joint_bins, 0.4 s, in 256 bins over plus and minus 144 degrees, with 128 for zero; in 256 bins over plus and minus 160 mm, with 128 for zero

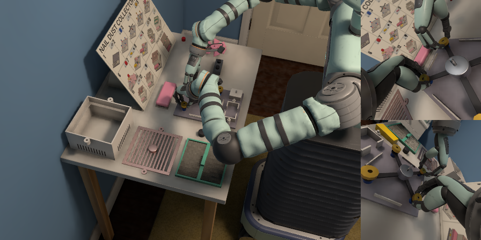R joints 71 42 -74 82 105 -50 -15, 534 -54 47, 0 -1 -100, 27 96 -1, 16, tips 13 26 104, 21 54 105, 5 55 106. L joints 64 40 -69 98 55 -71 76, 534 56 45, 0 1 -100, -92 38 1, 16, tips 14 -24 104, 20 -52 106, 5 -54 105. Torso joints 223. Base. Camera 287 992 1166, 17 -60 -78, -96 -28 1

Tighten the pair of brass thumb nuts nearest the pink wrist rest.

123 127 132 140 90 114 194 6 128 128 128 128 128 128 128 127 127 133 131 124 118 162 146 63 3 128 128 128 128 129 127 128 129 127 128 128 128 128
